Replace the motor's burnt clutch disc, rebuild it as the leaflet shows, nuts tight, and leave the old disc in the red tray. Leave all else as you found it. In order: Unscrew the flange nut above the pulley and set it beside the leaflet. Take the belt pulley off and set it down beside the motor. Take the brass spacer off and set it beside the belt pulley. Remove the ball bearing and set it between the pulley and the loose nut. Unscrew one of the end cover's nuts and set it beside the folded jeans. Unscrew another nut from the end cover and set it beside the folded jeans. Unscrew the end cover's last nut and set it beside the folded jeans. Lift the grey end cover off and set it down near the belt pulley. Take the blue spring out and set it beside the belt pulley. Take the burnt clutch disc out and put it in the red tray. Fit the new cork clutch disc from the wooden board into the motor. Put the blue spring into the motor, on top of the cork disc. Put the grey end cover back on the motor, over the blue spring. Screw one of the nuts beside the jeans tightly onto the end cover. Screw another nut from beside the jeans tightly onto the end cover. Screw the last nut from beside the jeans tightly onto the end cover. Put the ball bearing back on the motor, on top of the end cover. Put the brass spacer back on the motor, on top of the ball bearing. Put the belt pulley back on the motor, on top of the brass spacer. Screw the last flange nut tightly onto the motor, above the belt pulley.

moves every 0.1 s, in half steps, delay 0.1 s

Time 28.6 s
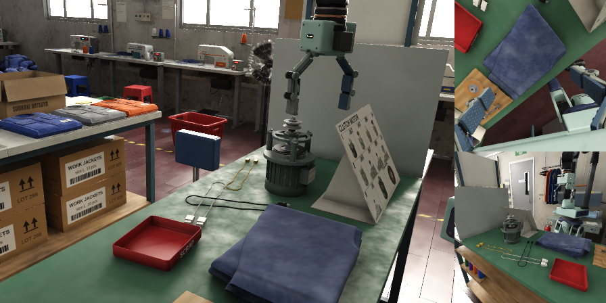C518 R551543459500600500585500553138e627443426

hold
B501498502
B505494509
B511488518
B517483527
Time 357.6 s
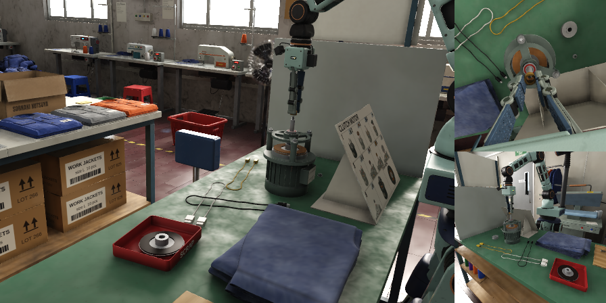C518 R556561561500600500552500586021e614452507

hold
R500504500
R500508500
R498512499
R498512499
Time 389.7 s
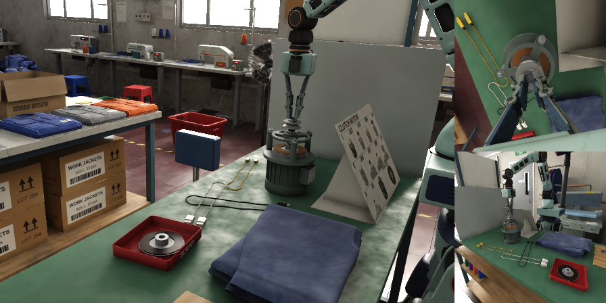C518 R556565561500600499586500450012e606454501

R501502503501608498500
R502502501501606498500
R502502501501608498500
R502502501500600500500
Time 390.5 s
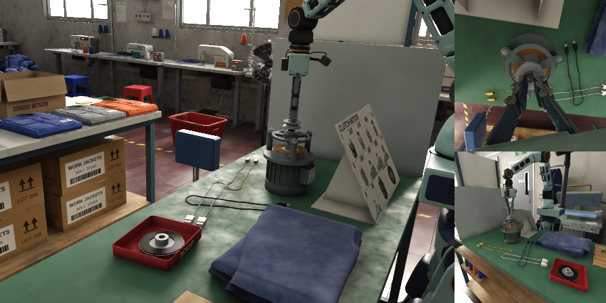C518 R556565561500600500488500401017e600455496

R499498502500420500500
R500500500500400500500
R500500500500390500500
R500500500500388500500
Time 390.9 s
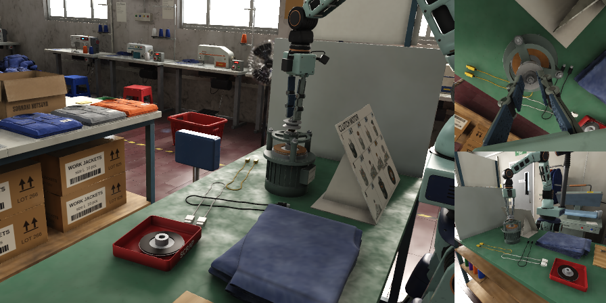C518 R556565561500600500550500413028e602454498

R500500500500388500500
R500500500500388500500
R500498500500390500500
R500498500498390499500
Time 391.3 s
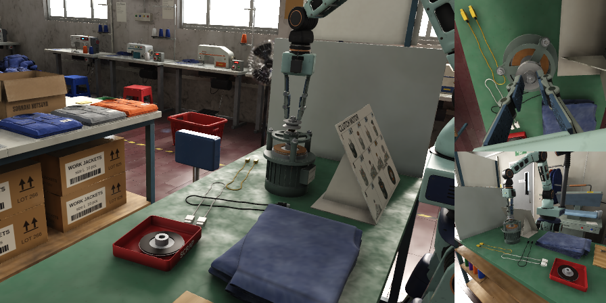C518 R556565561500600500598500479028e606454501

R500500500498390499500
R500502500500390500500
R500500500500390500500
R500500500500390500500
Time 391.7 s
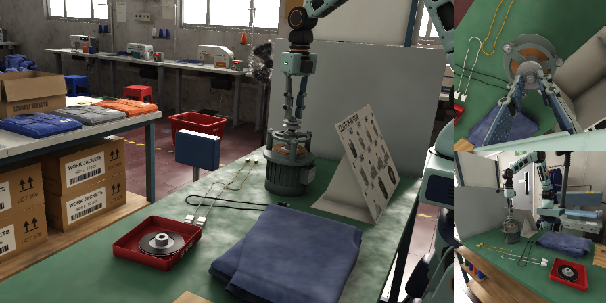C518 R556565561500600500581500558028e609453505

R500500500500390500500
R500500500500390500500
R500500500500390500500
R502500501500388500500
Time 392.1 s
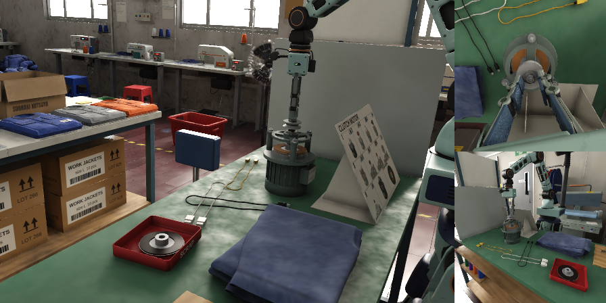C518 R556565561500600500512500599028e612453508

R500500500500388500500
R500500500500390500500
R500500500501388498500
R500500500501388498500
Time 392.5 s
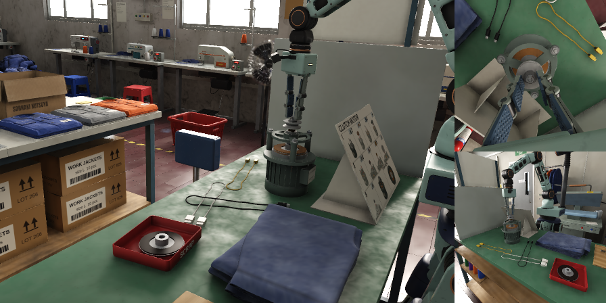C518 R556565561500600500434500575028e616453511

R500500500500390500500
R502500501498388499500
R502500501498390499500
R500500500500398500472
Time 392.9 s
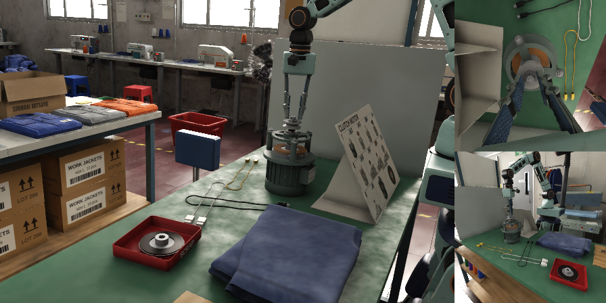C518 R556565561500600500400500502028e619454515

R500500500500434500500
R500500500500476500500
hold
hold
